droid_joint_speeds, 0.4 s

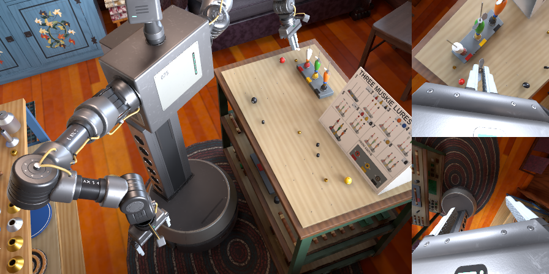R joints -41 122 21 131 -56 3 149, 365 -430 241, 0 0 -100, 0 -100 0, 110. L joints 51 120 -94 116 -26 2 -93, 217 653 193, 37 0 -93, 1 -100 0, 11. Torso joints 807. Base. Camera 857 -604 1355, -44 41 -80, 76 64 -9

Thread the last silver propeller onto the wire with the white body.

[0.00, 0.00, 0.00, 0.00, 0.00, 0.01, 0.00, 0.00, -0.21, -0.04, 0.52, -0.45, -0.35, 0.72, -0.72, 1.00, -0.002, 0.000, 0.000, 0.000]
